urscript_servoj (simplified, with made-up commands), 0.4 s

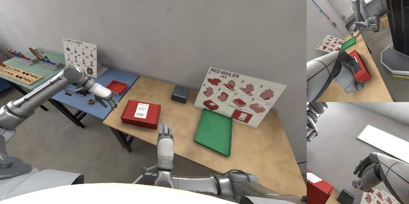R joints 16 23 -90 115 -88 -95 88, 380 -13 169, 91 0 -40, 40 0 91, 17, tips 16 34 134, 26 68 135, 6 68 135, -11 43 71. L joints 23 66 -18 119 104 -81 -52, 484 308 169, 0 -2 -100, 11 99 -2, 34, tips 15 -26 134, 26 -76 136, 7 -76 136, -11 -44 71. Torso joints 776. Base. Head 6 50. Camera 130 10 670, 64 7 -77, 11 -99 0
right: servoj([0.2765, 0.4072, -1.5645, 2.0017, -1.5385, -1.6504, 1.5385])
right: rq_move(212)
right: set_thumb([0.016, 0.034, 0.134])
right: set_index([0.026, 0.068, 0.135])
right: set_middle([0.006, 0.068, 0.135])
right: set_ring([-0.011, 0.043, 0.071])
left: servoj([0.3969, 1.1440, -0.3135, 2.0827, 1.8105, -1.4197, -0.9138])
left: rq_move(172)
left: set_thumb([0.015, -0.026, 0.134])
left: set_index([0.026, -0.076, 0.136])
left: set_middle([0.007, -0.076, 0.136])
left: set_ring([-0.011, -0.044, 0.071])
set_torso([0.776])
set_base([0.000, 0.000, 0.0000])
set_head([0.1061, 0.8712])

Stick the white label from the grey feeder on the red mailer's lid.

halt
